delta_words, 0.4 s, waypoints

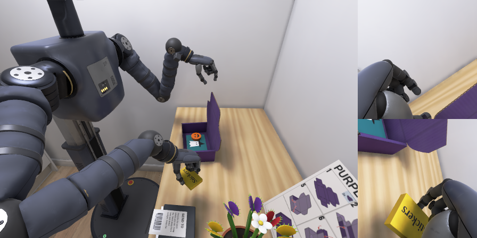R 16 510 376, 19 95 -24, 77 0 64, 33, tips 16 13 125, 14 77 125, 6 45 63, -10 43 56, -22 42 51. L 133 313 760, 34 94 -4, -93 35 11, 18, tips 15 -23 125, 15 -70 125, 6 -43 74, -10 -40 66, -22 -39 60. Base. Camera 660, -2 57 82, 100 4 0

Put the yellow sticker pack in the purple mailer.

R right 25 up 2 away 70 ccw 11 close 15t501513499i501486498m500500500r500499500l501500500 L right 0 tipaway 0 close 1t500500500i499500500m499500500r500500501l500500500 B500500500
